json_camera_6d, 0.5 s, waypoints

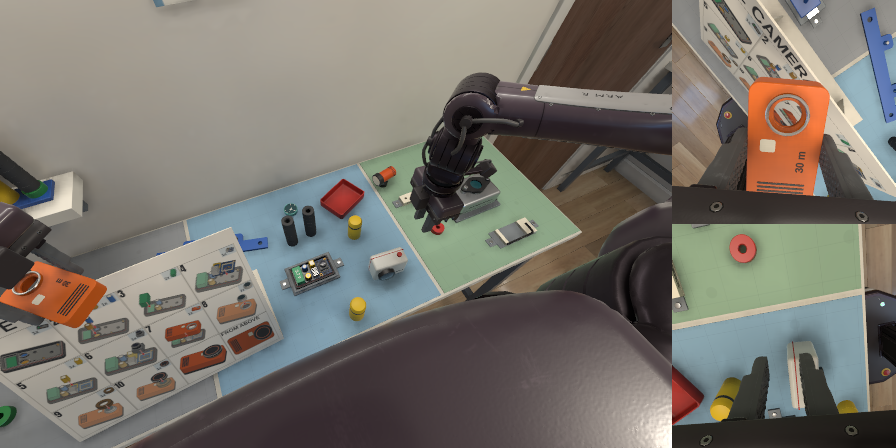R 192 -7 660, 0 54 84, 31 80 -52, 25. L -362 85 381, 0 54 84, 29 -80 52, 57. Base. Camera 718, 0 -54 -84
{"right": {"position": [0.192, -0.007, 0.660], "rotation": [0.951, -0.261, 0.165, 0.308, 0.800, -0.515], "gripper": 0.025}, "left": {"position": [-0.362, 0.085, 0.381], "rotation": [-0.957, -0.242, 0.162, 0.291, -0.804, 0.518], "gripper": 0.057}, "base": [0.000, 0.000, 0.000]}

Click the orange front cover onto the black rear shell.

{"right": {"position": [0.191, -0.007, 0.659], "rotation": [0.948, -0.270, 0.171, 0.319, 0.797, -0.512], "gripper": 0.025}, "left": {"position": [-0.363, 0.086, 0.382], "rotation": [-0.957, -0.239, 0.163, 0.289, -0.806, 0.516], "gripper": 0.047}, "base": [-0.012, -0.053, 0.025]}
